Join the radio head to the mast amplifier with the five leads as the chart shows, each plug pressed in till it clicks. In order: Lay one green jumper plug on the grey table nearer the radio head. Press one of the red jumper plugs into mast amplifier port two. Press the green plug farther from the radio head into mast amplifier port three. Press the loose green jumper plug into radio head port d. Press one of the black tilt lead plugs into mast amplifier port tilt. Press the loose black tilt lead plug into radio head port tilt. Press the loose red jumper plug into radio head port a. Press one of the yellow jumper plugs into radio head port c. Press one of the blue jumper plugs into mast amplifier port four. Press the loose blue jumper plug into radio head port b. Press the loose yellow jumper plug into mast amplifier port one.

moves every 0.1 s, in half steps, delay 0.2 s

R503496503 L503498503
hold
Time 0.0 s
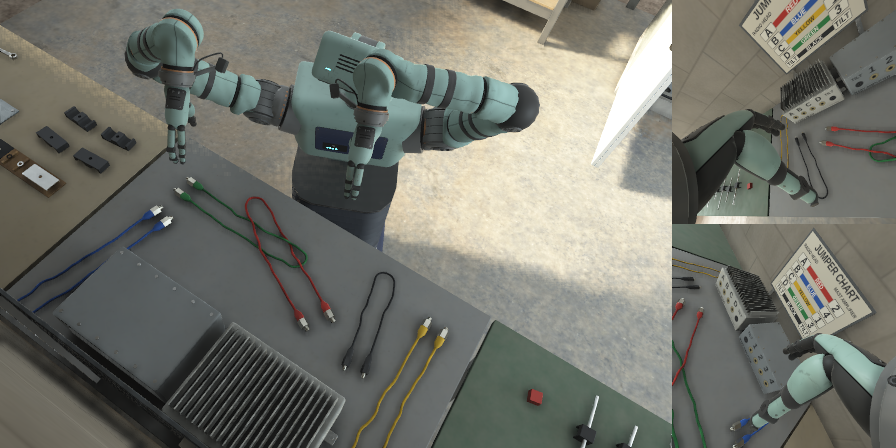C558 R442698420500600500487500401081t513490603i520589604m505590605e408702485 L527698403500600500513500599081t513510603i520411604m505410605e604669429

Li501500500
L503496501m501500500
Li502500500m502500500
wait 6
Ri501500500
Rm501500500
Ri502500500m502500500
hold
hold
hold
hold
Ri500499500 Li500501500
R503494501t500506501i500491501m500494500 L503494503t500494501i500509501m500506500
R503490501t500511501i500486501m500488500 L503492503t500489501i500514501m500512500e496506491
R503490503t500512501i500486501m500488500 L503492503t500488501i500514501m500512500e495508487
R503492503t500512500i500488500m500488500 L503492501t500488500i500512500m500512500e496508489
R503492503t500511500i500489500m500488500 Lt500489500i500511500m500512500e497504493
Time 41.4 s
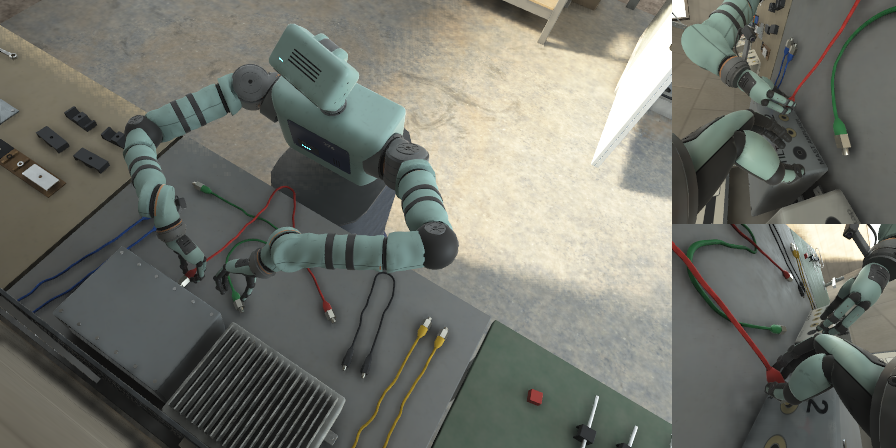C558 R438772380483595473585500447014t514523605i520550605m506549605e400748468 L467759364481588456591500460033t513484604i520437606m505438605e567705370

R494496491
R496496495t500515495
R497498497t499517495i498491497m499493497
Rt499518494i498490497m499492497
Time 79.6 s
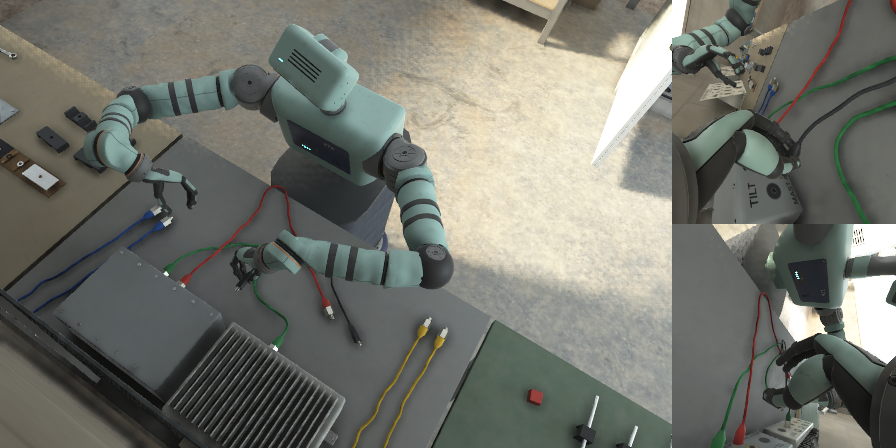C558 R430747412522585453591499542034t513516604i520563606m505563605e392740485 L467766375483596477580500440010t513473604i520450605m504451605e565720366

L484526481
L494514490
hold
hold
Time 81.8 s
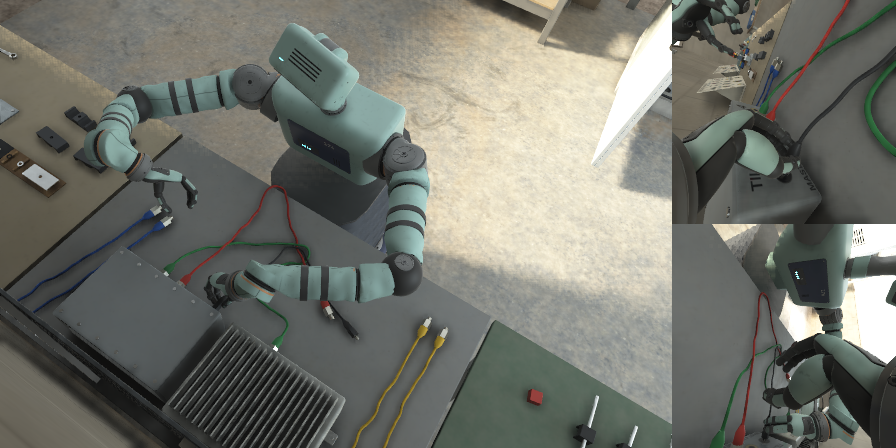C558 R430747412522585453591499542034t513516604i520563606m505563605e392740485 L457772364482596477580500439010t513473604i520450605m504451605e555727365

hold
hold
L502498495500502500500
L503498490500506500500t501471486i497515493m500514492
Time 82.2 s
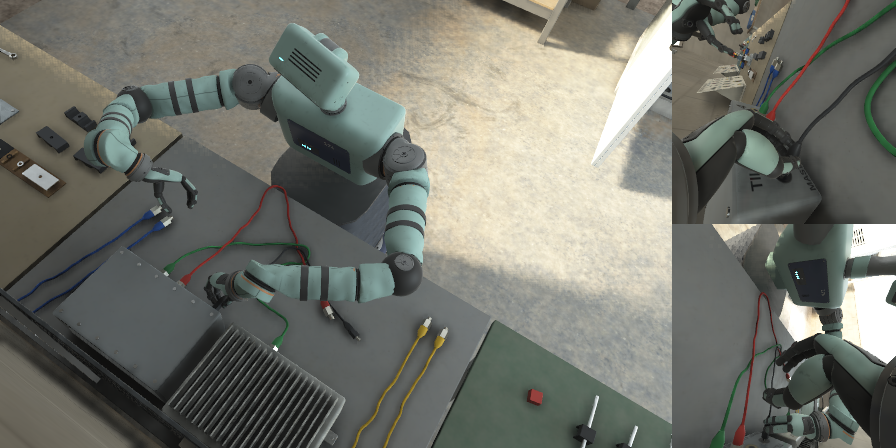C558 R430747412522585453591499542034t513516604i520563606m505563605e392740485 L458772364482596477580500439010t513473604i520450605m504451605e555727365

L501498482498512501500t505460475i496522489m499521487
L498498475498518501500t505459474i496522488
L494500470500516500500t504461475i496523488
L492502469500512500500t504461474i495522489m497522486
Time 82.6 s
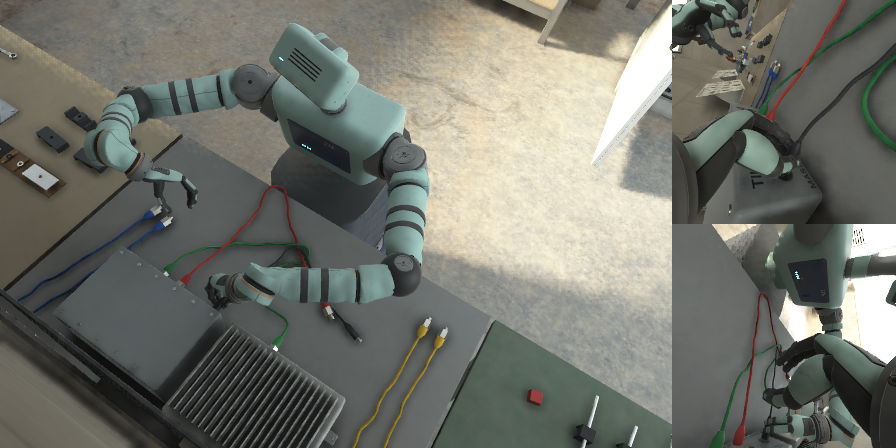C558 R431747413522585452591499542034t513516604i520563606m505563605e392740485 L458772363481596478576500435009t514471604i519449605m505451605e554729365

L491502473498506501500m497523486
hold
L502500488498494501500
L506500498498490501500
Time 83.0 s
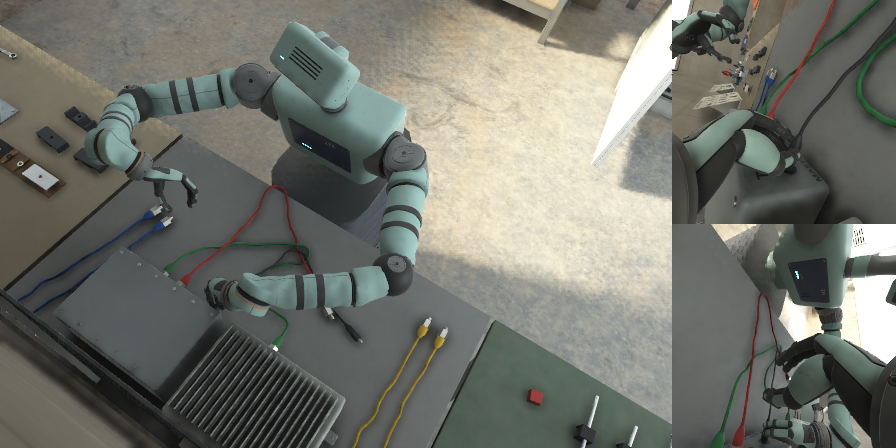C558 R430747413522585452591499542034t513516604i520563606m505563605e393740485 L456772361479596480569500427007t521466602i524444606m506449606e550731366

L509500505498482501500e516482498
L509500512500476500500
L509498512500484500500
L507498508
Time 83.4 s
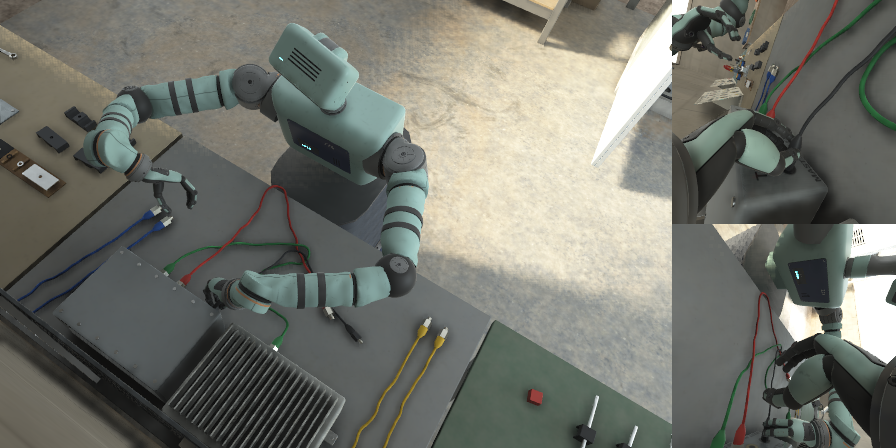C558 R430748412522585453591499542034t513516604i520563606m505563605e392740485 L457772362480595478575500434008t518467602i524445606m505448606e554728365

Lt504464475i493524490m498525485
hold
Lt503471483i496518493m499520489
L506496504t501489496i502507498m500507497
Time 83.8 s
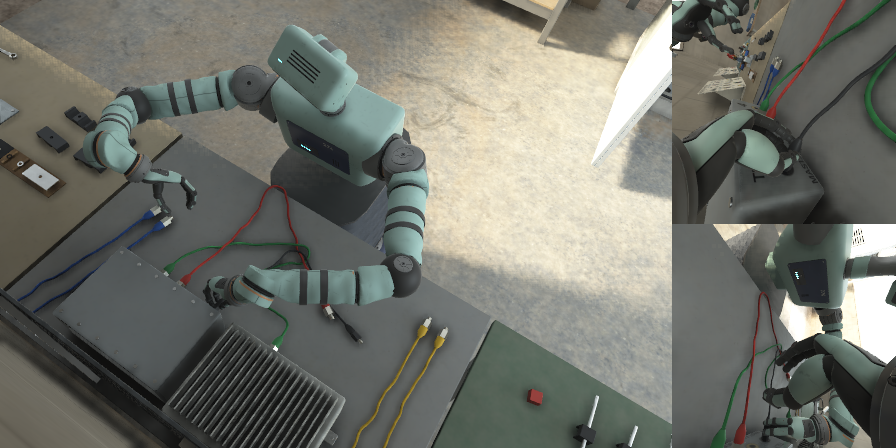C558 R430747412522585453591499541034t513516604i520563606m505563605e392740485 L457772362481595477578500438008t516467603i520446606m505448606e555727365

Lt500501500i503499500m500499500
L506494504t500501500i502498500
L504494505t501501500i502498500m500498500
L503494503t501501499i502498499m500498499
